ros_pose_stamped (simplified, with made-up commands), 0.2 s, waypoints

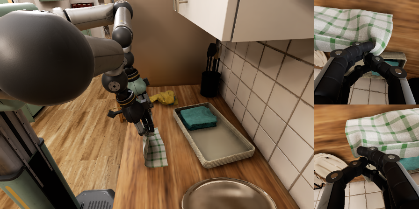R 479 -48 1095, 32 9 -94, 0 100 9, 0, tips 0 -7 144, 23 -7 143, 0 9 149, -23 -5 144. L 478 99 1097, 31 -9 -95, -3 99 -10, 0, tips 0 6 144, 23 2 144, 0 -12 148, -23 6 143. Base. Camera 524 -529 1524, 0 84 -55, 100 -3 -4
right_pose: {position: {x: 0.4787, y: -0.0480, z: 1.0949}, orientation: {x: 0.008, y: 0.985, z: 0.045, w: 0.164}}
right_gripper: {position: 0.0000}
right_thumb: {thumb_x: 0.0000, thumb_y: -0.0066, thumb_z: 0.1439}
right_index: {index_x: 0.0230, index_y: -0.0069, index_z: 0.1432}
right_middle: {middle_x: 0.0000, middle_y: 0.0085, middle_z: 0.1494}
right_ring: {ring_x: -0.0230, ring_y: -0.0053, ring_z: 0.1437}
left_pose: {position: {x: 0.4779, y: 0.0992, z: 1.0969}, orientation: {x: -0.024, y: 0.986, z: -0.049, w: 0.155}}
left_gripper: {position: 0.0000}
left_thumb: {thumb_x: 0.0000, thumb_y: 0.0056, thumb_z: 0.1437}
left_index: {index_x: 0.0230, index_y: 0.0020, index_z: 0.1443}
left_middle: {middle_x: 0.0000, middle_y: -0.0116, middle_z: 0.1482}
left_ring: {ring_x: -0.0230, ring_y: 0.0058, ring_z: 0.1426}
base: {forward: 0.0000, left: 0.0000, turn_left: 0.000}

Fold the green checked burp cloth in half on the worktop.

right_pose: {position: {x: 0.4694, y: -0.0483, z: 1.0844}, orientation: {x: 0.008, y: 0.988, z: 0.041, w: 0.146}}
right_thumb: {thumb_x: 0.0000, thumb_y: 0.0032, thumb_z: 0.1389}
right_index: {index_x: 0.0230, index_y: -0.0063, index_z: 0.1440}
right_middle: {middle_x: 0.0000, middle_y: -0.0074, middle_z: 0.1429}
right_ring: {ring_x: -0.0230, ring_y: -0.0060, ring_z: 0.1432}
left_pose: {position: {x: 0.4682, y: 0.0990, z: 1.0864}, orientation: {x: -0.024, y: 0.989, z: -0.044, w: 0.138}}
left_thumb: {thumb_x: 0.0000, thumb_y: -0.0069, thumb_z: 0.1369}
left_index: {index_x: 0.0230, index_y: 0.0040, index_z: 0.1427}
left_middle: {middle_x: 0.0000, middle_y: 0.0030, middle_z: 0.1423}
left_ring: {ring_x: -0.0230, ring_y: 0.0058, ring_z: 0.1427}
